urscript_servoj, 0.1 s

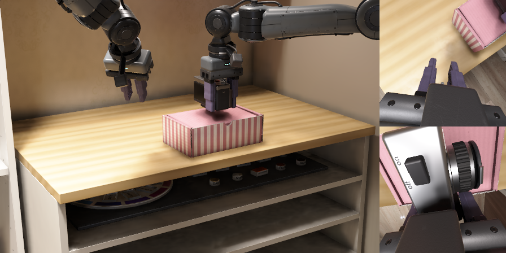R joints 0 2 -41 92 1 -89 38, 347 -2 113, 3 0 -100, 3 -100 0, 53. L joints 10 70 -65 121 -11 -30 51, 332 236 175, 43 -33 -84, -68 -73 -6, 24. Torso joints 644. Base. Camera -960 805 527, 84 -46 -29, -48 -87 -1
servoj([0.0010, 0.0302, -0.7098, 1.6041, 0.0194, -1.5603, 0.6592]) # right
rq_move(111) # right
servoj([0.1793, 1.2301, -1.1272, 2.1187, -0.1916, -0.5307, 0.8844]) # left
rq_move(189) # left
set_torso([0.644])
set_base([0.000, 0.000, 0.0000])

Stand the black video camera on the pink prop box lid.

servoj([0.0019, 0.0323, -0.7139, 1.5907, 0.0211, -1.5436, 0.6617]) # right
rq_move(139) # right
